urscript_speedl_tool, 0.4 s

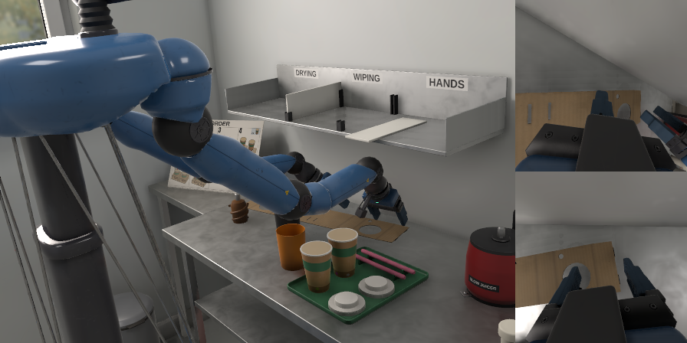R 338 667 1449, 34 85 40, 76 0 -65, 80. L 226 678 1617, 71 70 -4, 52 -56 -65, 0. Base. Camera 724, -3 31 95, 99 10 0

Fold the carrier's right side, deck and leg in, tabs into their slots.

speedl(in_tool([-0.044, 0.001, 0.070, 0.00, 0.00, 0.00]), a=5) # right
rq_move(38) # right
speedl(in_tool([0.000, 0.000, 0.000, 0.00, 0.00, 0.00]), a=5) # left
rq_move(252) # left
set_base([0.000, 0.000, 0.000])
